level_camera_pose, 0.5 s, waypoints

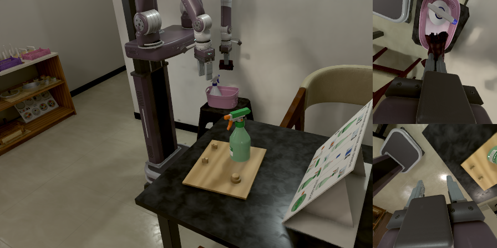R 38 484 1275, -1 100 0, 44 0 -90, 56. L 212 680 1995, -1 100 0, 40 0 92, 8. Base. Camera 1488, -5 49 87, 100 10 0
R510621569499600500544500410056 L553670749499600500540500592008 B500500500

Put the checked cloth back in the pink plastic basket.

R509621568499600500544500410056 L552687748500600501539500592006
